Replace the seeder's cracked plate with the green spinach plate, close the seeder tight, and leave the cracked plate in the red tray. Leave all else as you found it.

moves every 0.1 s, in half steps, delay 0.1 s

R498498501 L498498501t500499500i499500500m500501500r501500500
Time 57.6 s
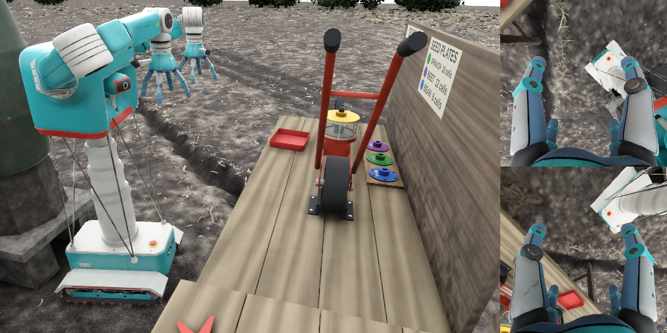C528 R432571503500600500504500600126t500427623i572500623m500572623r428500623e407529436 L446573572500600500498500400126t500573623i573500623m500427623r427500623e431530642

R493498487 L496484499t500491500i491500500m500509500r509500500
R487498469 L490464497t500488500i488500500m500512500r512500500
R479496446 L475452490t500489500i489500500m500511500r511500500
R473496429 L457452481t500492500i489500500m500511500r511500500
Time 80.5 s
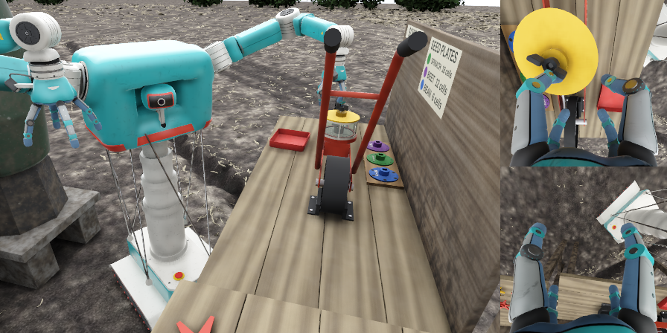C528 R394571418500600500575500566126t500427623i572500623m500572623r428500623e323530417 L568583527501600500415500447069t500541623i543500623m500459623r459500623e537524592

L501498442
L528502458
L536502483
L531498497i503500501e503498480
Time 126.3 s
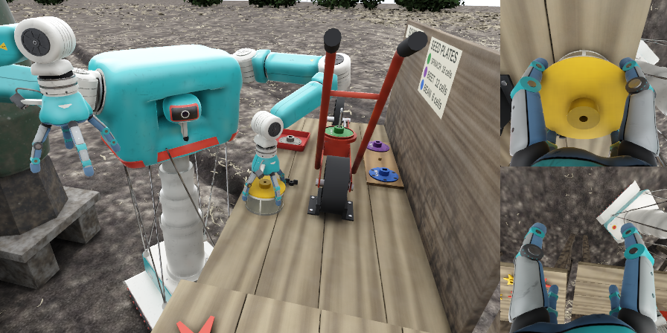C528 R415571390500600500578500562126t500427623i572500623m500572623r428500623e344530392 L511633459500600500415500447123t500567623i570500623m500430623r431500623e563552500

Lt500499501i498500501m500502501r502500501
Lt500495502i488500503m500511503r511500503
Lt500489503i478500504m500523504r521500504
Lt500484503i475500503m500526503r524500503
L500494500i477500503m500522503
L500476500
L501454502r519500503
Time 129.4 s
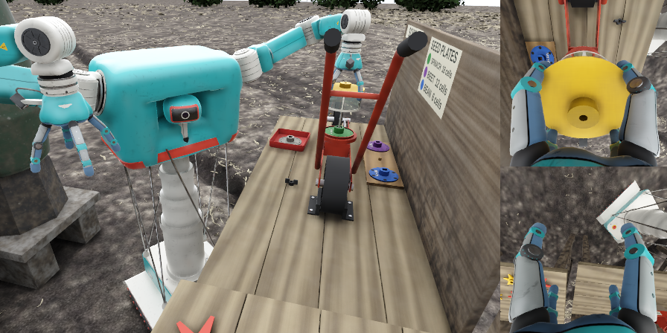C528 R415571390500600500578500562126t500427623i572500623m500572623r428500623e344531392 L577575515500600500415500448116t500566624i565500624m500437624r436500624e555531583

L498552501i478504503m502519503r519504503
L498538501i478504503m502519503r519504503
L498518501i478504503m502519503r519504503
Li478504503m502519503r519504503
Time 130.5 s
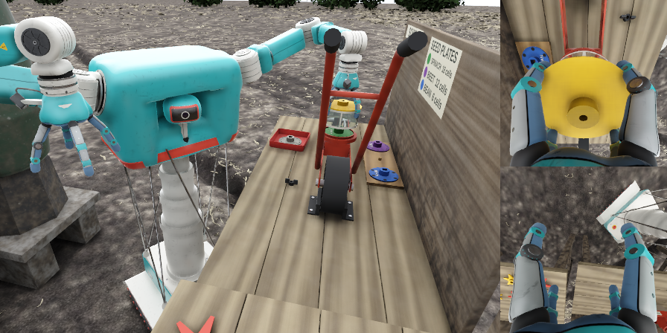C528 R415571390500600500578500562126t500427623i572500623m500572623r428500623e344531392 L577586514500600500415500448116t500566624i565500624m500437624r436500624e556532583

L498506501i477505503m502518503r518505503
L498506501i477505503m502518503r518505503
L498506501i477505503m502518503r519505503
L501508502i477505503m502518503r518505503
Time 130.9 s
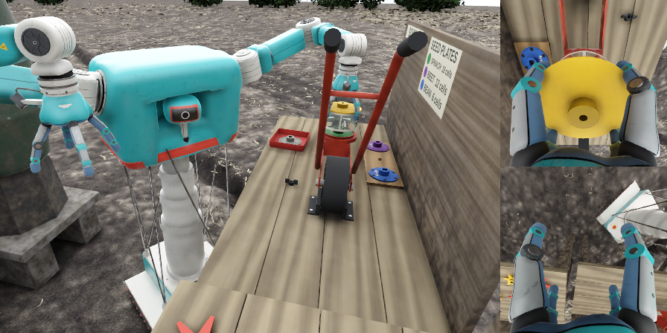C528 R415571390500600500578500562126t500427623i572500623m500572623r428500623e344531392 L577589514500600500415500448116t500566624i565500624m500436624r436500624e556532583

L501508502i477505503m502518503r518505503
L498506501i477505503m502518503r518505503
L498506501i477505503m502518503r518505503
L500506500i477505503m502518503r518505503
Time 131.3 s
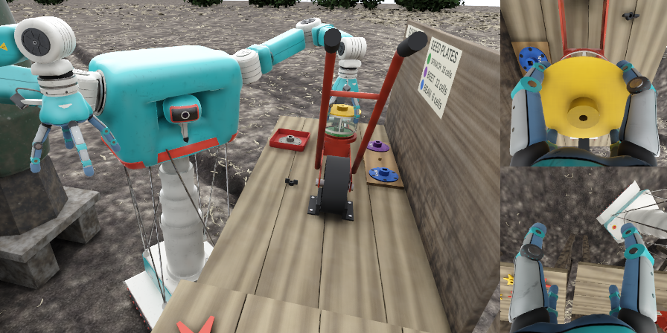C528 R415571390500600500578500562126t500427623i572500623m500572623r428500623e344531392 L577591514500600500415500448116t500566624i565500624m500436624r436500624e556532583

L500508500500498500500i477505503m502518503r518506503
L498506501i477506503m502518503r518506503
L499506503i477506503m502517503r518506503
L501506502i477506503m502517503r518506503
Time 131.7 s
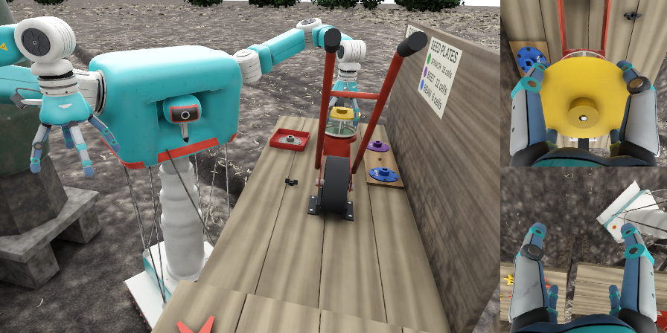C528 R415571390500600500578500562126t500427623i572500623m500572623r428500623e344531392 L577593514500600500415500447116t500566624i565500624m500436624r436500624e556532583

L500508500i477506503m502517503r518506503
L498508501i477506503m502517503r518506503
L498506501i477506503m502517503r518506503
L500504500i477506503m502517503r518506503
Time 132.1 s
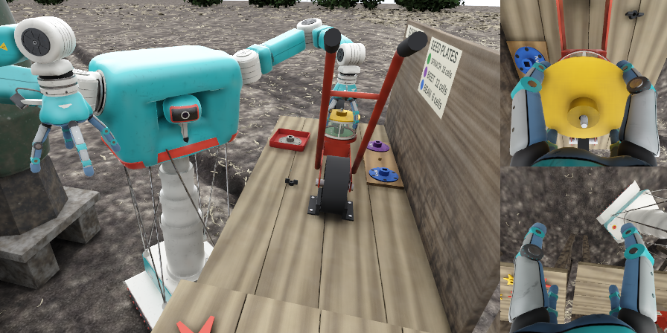C528 R415571390500600500578500562126t500427623i572500623m500572623r428500623e344531392 L577596514500600500415500447116t500566624i565500624m500436624r436500624e556533583

L500504500i477506503m502517503r518506503
Li477506503m502517503r518506503
Li477506503m502517503r518506503
Li477506503m502517503r518506503
Lt500489502i483503502m502513502r514503502
L501500502t500496501i494502501m501504501r505502501
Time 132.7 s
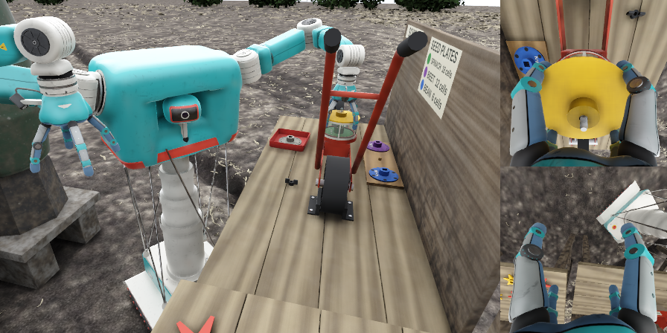C528 R415571390500600500578500562126t500427623i572500623m500572623r428500623e344531392 L577596514500600500415500447117t500566624i565500624m500436624r436500624e556533583

L501496502t500501500i501500500m500499500r499500500
Lt500502501i502500501m500498501r498500501
Lt500503500i503500501m500497501r497500501
L498494501t500503500i503500501m500498501r497500501
L498490501t500503500i503500500m500497500r497500500
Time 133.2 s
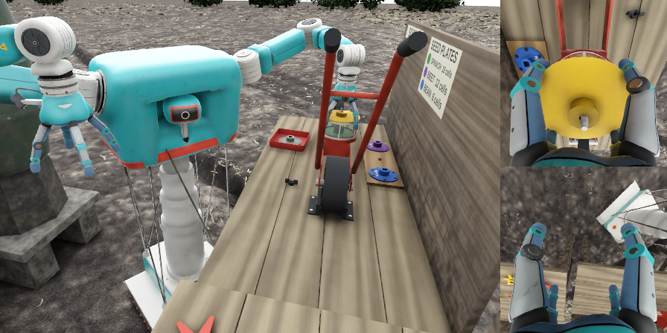C528 R415571390500600500578500562126t500427623i572500623m500572623r428500623e344531392 L577596514500600500415500447126t500570623i570500624m500430624r431500624e556533583

L498474501i503500500m500497500r497500500
L498454501t500501500
L498438501
L496430501i499500500
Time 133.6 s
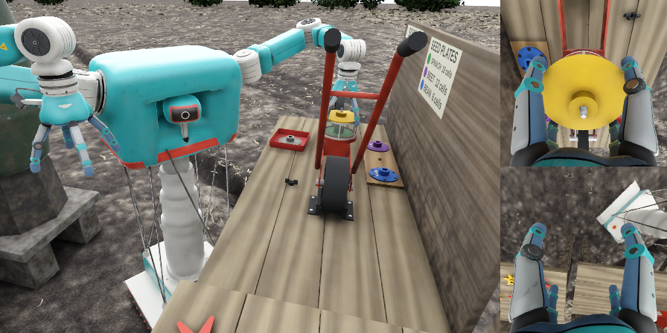C528 R415571390500600500578500562126t500427623i572500623m500572623r428500623e344531392 L577589514500600500415500447126t500573623i573500623m500427623r427500624e556532583

L488440496
L482456492
L487476494
hold
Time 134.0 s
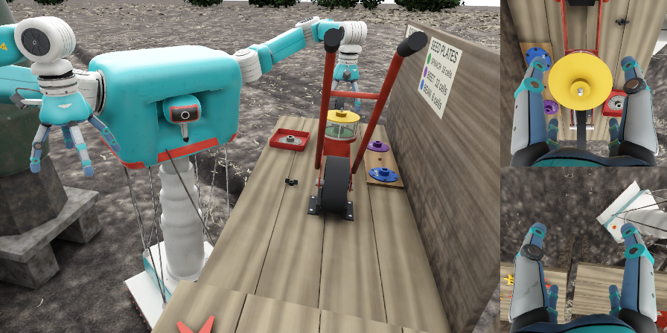C528 R415571390500600500578500562126t500427623i572500623m500572623r428500623e344531392 L575578513500600500415500447126t500573623i572500624m500427624r427500624e556531583

L498498501
hold
L497498497t500496500i496500500m500505500r504500500
L487496477t500488500i489500500m500512500r512500500
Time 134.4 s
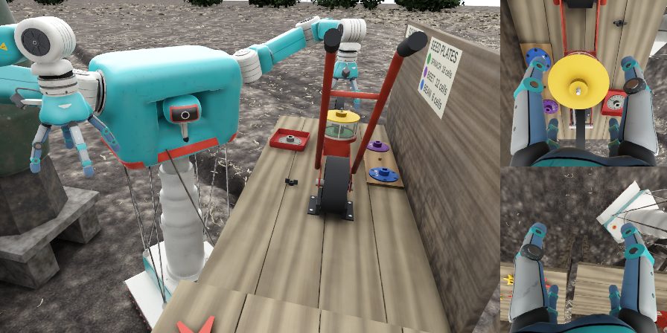C528 R415571390500600500578500562126t500427623i572500623m500572623r428500623e344531392 L575578513500600500415500447126t500572623i571500624m500428624r428500624e556531582

L475494454i489500499m500511499r511500499
L456498435t500490499i490500499m500509499r509500499
L438506429t500493499i490500499m500509499r509500499
L423520434t500494500i488500500m500511500r511500500
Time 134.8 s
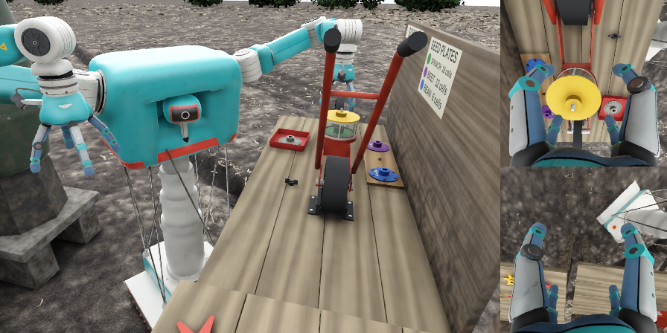C528 R415571390500600500578500562126t500427623i572500623m500572623r428500623e344531392 L566578500500600500415500447103t500558623i557500623m500442623r442500623e562531572

L418536444t500495500i488500500m500511500r511500500
L419552459t500494500i487500500m500512500r511500500
L423566470t500493500i488500500m500512500r511500500e518506449
L431578480500500500500t500492500i488500500m500512500r511500500
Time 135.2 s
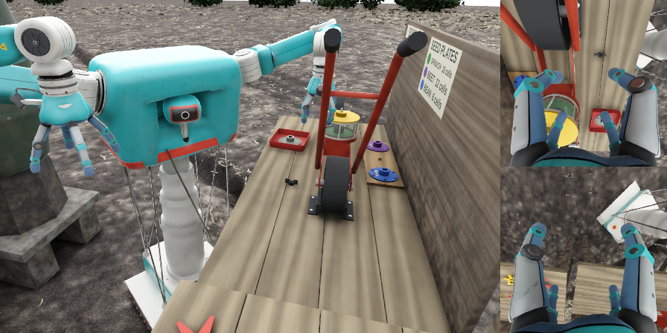C528 R415571390500600500578500562126t500427623i572500623m500572623r428500623e344531392 L548589490500600500415500447082t500551623i543500623m500455623r455500623e567532560

L442586487t500492500i488500500m500512500r512500500
L453596493t500492500i488500500m500512500r512500500
L463600498t500490500i489500500m500512500r513500500
L475598501500500500500t500488500i495500500m500506500r506500500
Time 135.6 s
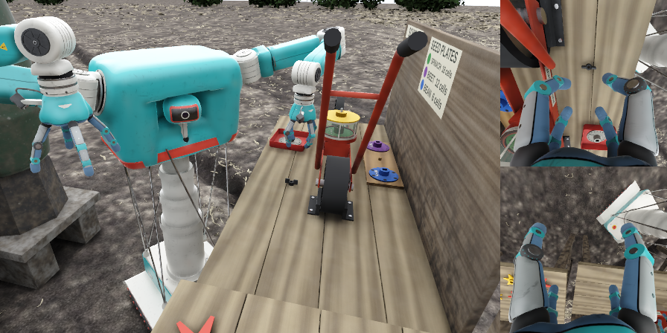C528 R415571390500600500578500562126t500427623i572500623m500572623r428500623e344531392 L538610488500600500415500447059t500541623i530500623m500469623r468500624e571539550

L483592500t500488500i496500500m500505500r506500500
L490574501t500491500i499500500m500501500r502500500
L496556501t500497499i492500498m500509498r509500498e505528483
L500540500t500497500i499500500m500502500r502500500
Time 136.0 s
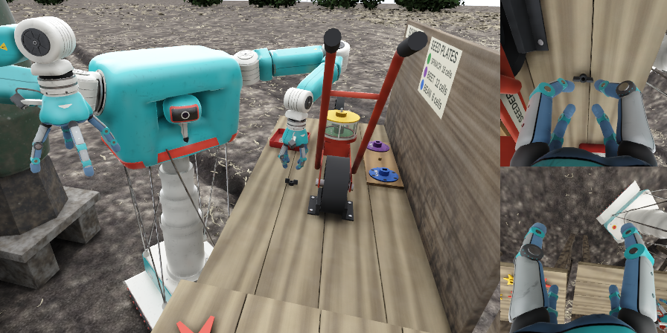C528 R415571390500600500578500562126t500427623i572500623m500572623r428500623e344531392 L535627488500600500415500447042t500529623i526500623m500474623r474500623e574549545

L500532500t500496499i495500498m500505498r506500498
L501518502t500491498i490500496m500510496r511500496
Lt500499500i499500500m500500499r500500499
Lt500501501i505500502m500495502r495500502
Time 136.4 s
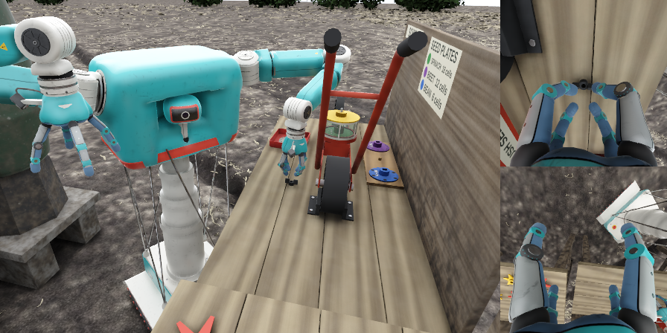C528 R415571390500600500578500562126t500427623i572500623m500572623r428500623e344531392 L535631488500600500415500447028t500523622i518500620m500482620r482500621e574551544

hold
hold
L498516501500506500500r498500500
L496536501500512500500
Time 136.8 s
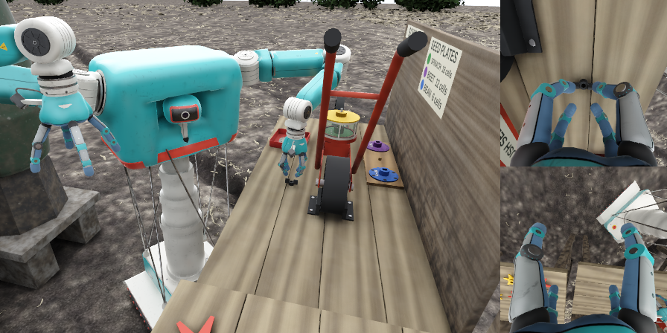C528 R415571390500600500578500562126t500427623i572500623m500572623r428500623e344531392 L535633488500600500414500449038t500526623i525500623m500474623r475500623e574552543

L498540501500510500500
L500530500500506500500
L501524502
L499522503
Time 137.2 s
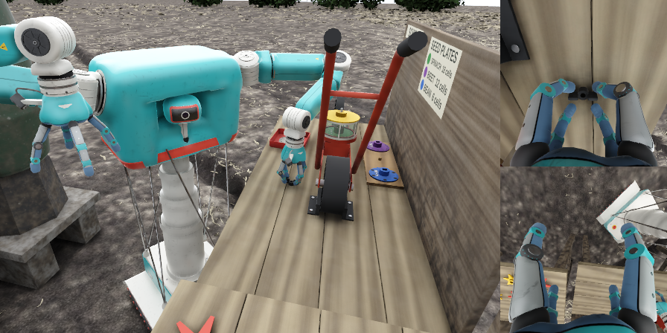C528 R415571390500600500578500562126t500427623i572500623m500572623r428500623e344531392 L535640488499600500411500454038t500526623i526500623m500474623r475500623e574557542

L500514500499500498500
hold
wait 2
Lt500495500i495500500m500505500r504500500
hold
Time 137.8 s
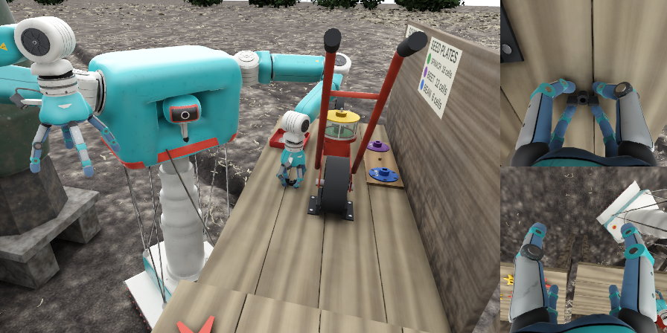C528 R415571390500600500578500562126t500427623i572500623m500572623r428500623e344531392 L535642488500600500411500454038t500526623i525500623m500474623r475500623e574558541

L499500503t500495500m500505500r504500500
L499500503t500495500i495500500m500505500r505500500
Lt500495500i495500500m500505500
Lt500495500i495500500m500505500r505500500
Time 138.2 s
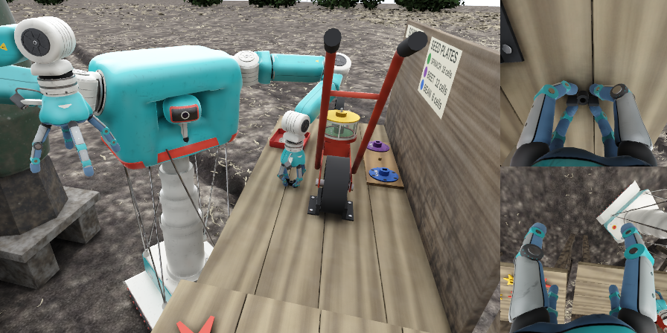C528 R415571390500600500578500562126t500427623i572500623m500572623r428500623e344531392 L535642488500600500411500454027t500520623i520500623m500480623r479500623e574558541

Lt500495500i495500500m500505500r505500500
Lt500495500i495500500m500505500r505500500
Lt500495500i495500500m500505500r505500500
Lt500495500i495500500m500505500r505500500
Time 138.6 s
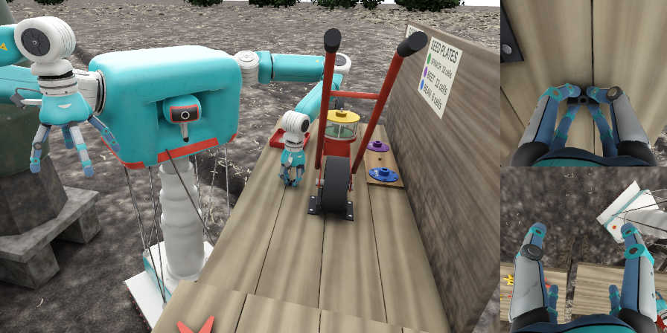C528 R415571390500600500578500562126t500427623i572500623m500572623r428500623e344531392 L535642488500600500411500454016t500514623i515500623m500484623r485500623e574558541

Lt500499499i498500499m500502499r501500499
Lt500495497i492500496m500509496r507500496
Lt500491494i486500492m500515492r513500492
Lt500488493i483500490m500518490r517500491
L498486501t500489494i484500491r516500492
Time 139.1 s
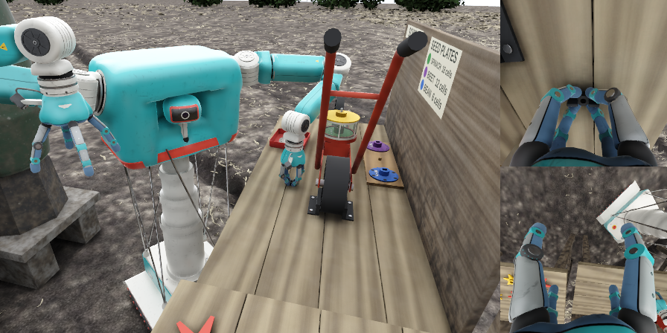C528 R415571390500600500578500562126t500427623i572500623m500572623r428500623e344531392 L535642488500600500411500454013t500512622i513500623m500485623r486500622e574558541

L498462501t500490495m500517491
L500434500
Re502500499 L500408500500498500500r516500491e495442517
L499392498e492436520
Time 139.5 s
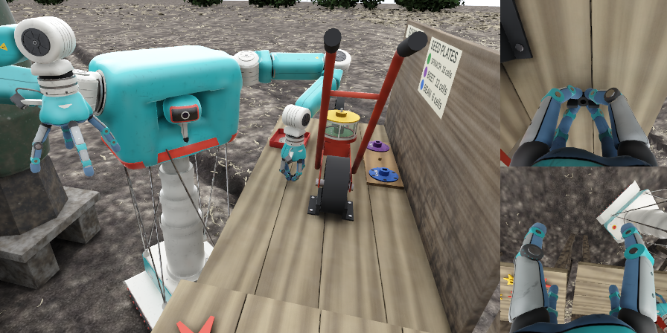C528 R415571390500600500578500562126t500427623i572500623m500572623r428500623e344531392 L535633488500600500411500453013t500511622i512500622m500485623r486500623e574550544

Re500500500 L501388496501498502500e490436520
L502386495501498502500
L508386493
L513390495500498500500
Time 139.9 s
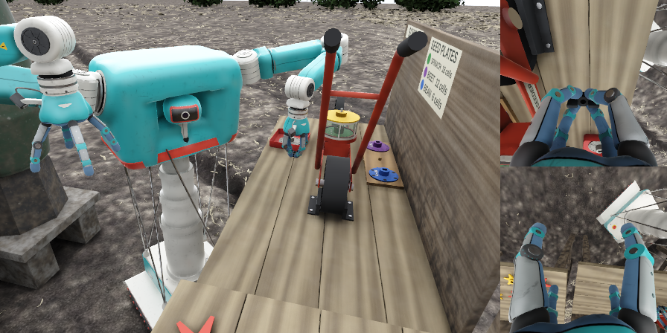C528 R415571390500600500578500562126t500427623i572500623m500572623r428500623e344531392 L536609487500600500412500452013t500511622i512500622m500485623r486500623e571537549

L526390495
L543398506500498500500
L559412522501498502500
L571428538
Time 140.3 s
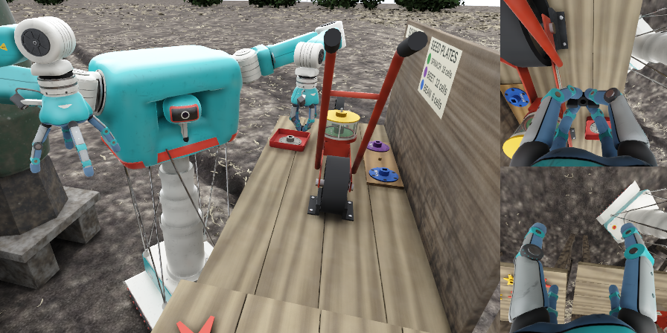C528 R415571390500600500578500562126t500427623i572500623m500572623r428500623e344531392 L543587487500600500413500451013t500511622i512500622m500485623r486500623e568531557

L580442550500498500500t500491495i486499492m499517490r516499491
L581452560
L579458567500498500500
L576466570500498500500
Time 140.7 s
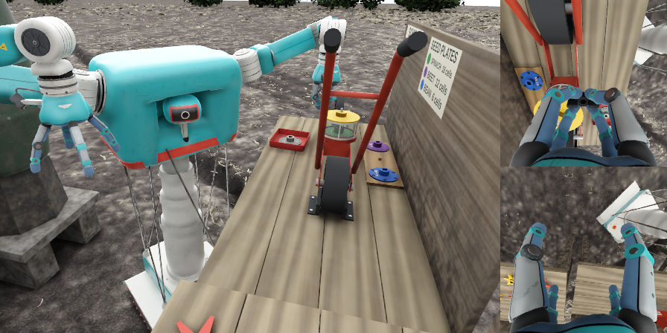C528 R415571390500600500578500562126t500427623i572500623m500572623r428500623e344531392 L560575498499600500414499449013t500511622i512500622m500485623r486500623e562530572

L574478569499498498500
L562494561
L542512547502498499500
L525526527i486499492m499517490r516499491
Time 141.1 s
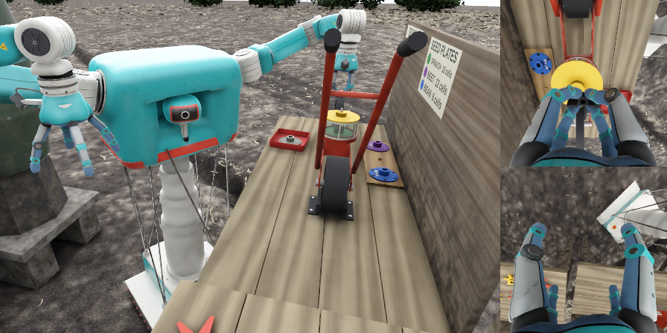C528 R415571390500600500578500562126t500427623i572500623m500572623r428500623e344531392 L575572512500600500414499448013t500511622i512500622m500485623r486500623e556531582

L510530511i486499492m499517490r516499491
L503524503i486499492m499517490r516499491
L498512501i486499492m499517490r516499491
Li486498492m499517490r516499491
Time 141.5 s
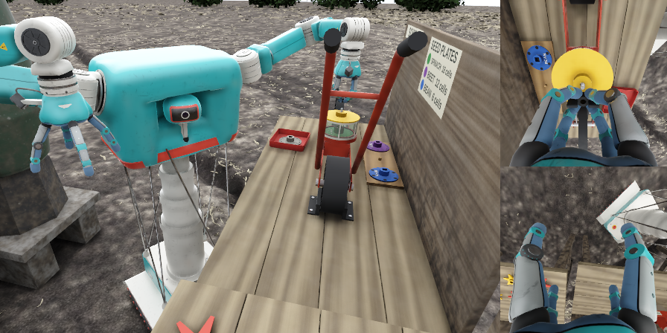C528 R415571390500600500578500562126t500427623i572500623m500572623r428500623e344531392 L577578515500600500415500448013t500511622i512500622m500485623r486500623e555531583

Li486498492m499517490r516498491
L500496500i486498492m499517490r516498491
Li486498493m499517491r516498491
Li486498493m499517491r516498491
Li486498493m499517491r516498491
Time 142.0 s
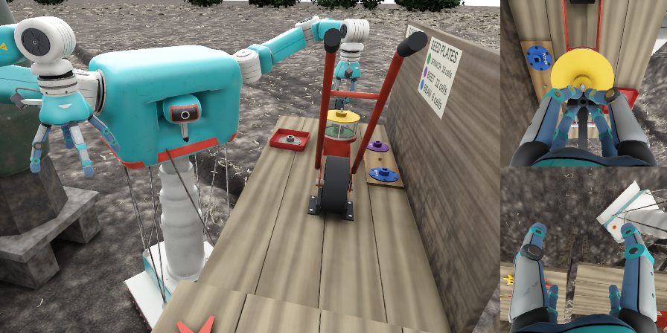C528 R415571390500600500578500562126t500427623i572500623m500572623r428500623e344531392 L577578514500600500415500448013t500511622i512500622m500485623r487500622e555531583

Li486498492m499518490r516498491
Li486498492m499518490r516498491
Li486498492m499518490r516498491
L500500500i486498492m499518490r516498491
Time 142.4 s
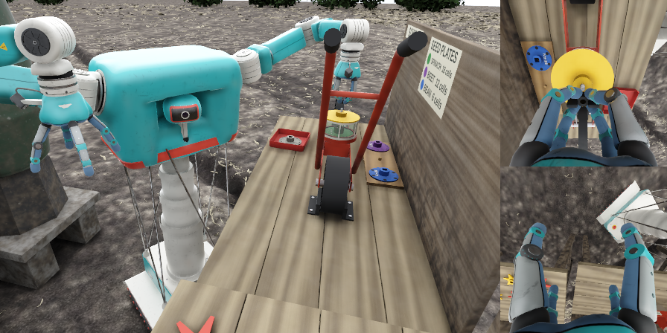C528 R415571390500600500578500562126t500427623i572500623m500572623r428500623e344531392 L577578514500600500415500448013t500511622i512500623m500485623r487500622e556531583

L499502496i486498492m499518490r516498491
L498504494i486498492m499518490r516498491
L499506496i486498492m499518490r516498491
L499506498i486498492m498518490r516498491
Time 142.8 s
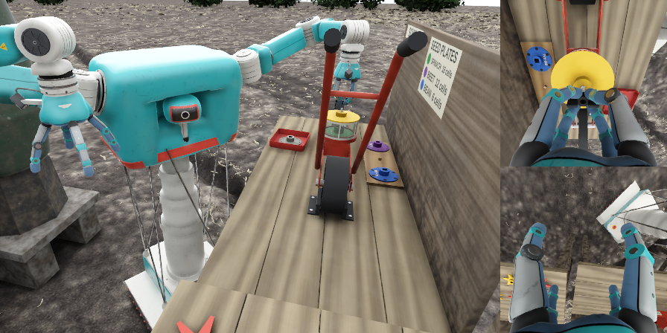C528 R415571390500600500578500562126t500427623i572500623m500572623r428500623e344531392 L577579513500600500415500448013t500511622i512500622m500485623r487500622e556531582

L498506501i486498492m498518490r516498491
L498506501i486498492m498518490r516498491
L500506500i486498492m498518490r516498491
L501506502i486498492m498518490r516498491
